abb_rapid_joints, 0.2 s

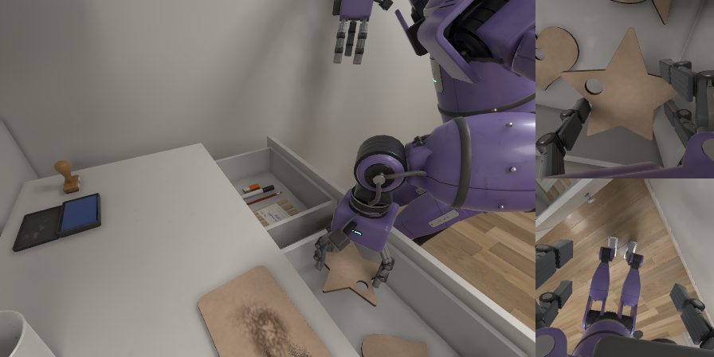R joints 166 55 -108 133 129 -61 93, 333 17 1110, 0 0 -100, 0 -100 0, 128. L joints -26 66 32 117 71 -77 -103, 262 528 801, -1 0 -100, 94 -33 -1, 96. Torso joints 425. Camera 339 881 1242, 23 -79 -57, -96 -27 0
T_ROB_R: MoveAbsJ [166.4,54.6,-107.7,133.2,128.6,-61.0,92.5], vmax, fine, tool0;
T_ROB_R: g_MoveTo 127.9;
T_ROB_L: MoveAbsJ [-26.3,66.0,32.2,117.3,71.3,-77.1,-102.8], vmax, fine, tool0;
T_ROB_L: g_MoveTo 96.2;
Set_torso [425.0];

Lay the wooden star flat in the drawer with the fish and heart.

T_ROB_R: MoveAbsJ [166.4,54.7,-107.7,133.2,128.6,-61.1,92.5], vmax, fine, tool0;
T_ROB_L: MoveAbsJ [-21.5,64.0,23.7,113.3,66.3,-73.1,-103.6], vmax, fine, tool0;
T_ROB_L: g_MoveTo 90.5;
